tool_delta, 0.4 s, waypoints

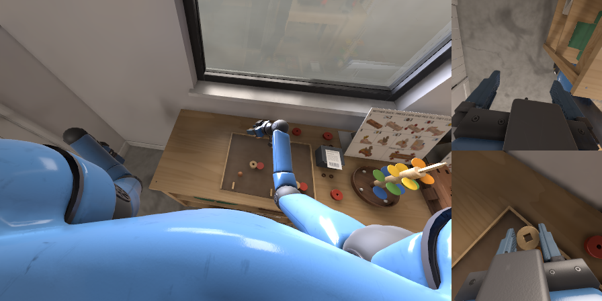R 157 731 539, -43 75 51, 76 0 65, 42. L -605 732 340, 0 100 0, 99 0 -15, 94. Base. Camera 1650, 0 88 48, 100 0 0

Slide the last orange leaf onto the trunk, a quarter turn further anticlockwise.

R456559402463500542490 B500500500
